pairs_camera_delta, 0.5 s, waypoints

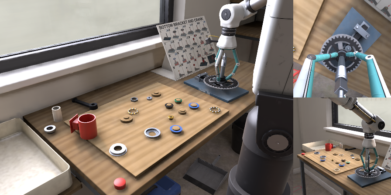R 353 -94 1195, -1 89 46, 69 -33 64, 32, tips 0 -23 199, 19 10 199, -20 12 199. Base. Camera 532, 0 -89 -46

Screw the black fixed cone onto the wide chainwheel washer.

position x=-1 y=+0 z=-1 rotation rx=-0.2 ry=+46.3 rz=+24.0 grip=-14 thumb thumb_x=+0 thumb_y=+19 thumb_z=-6 index index_x=-22 index_y=-15 index_z=-9 middle middle_x=+21 middle_y=-17 middle_z=-8 | base forward=+0 left=+0 turn_left=+0.0
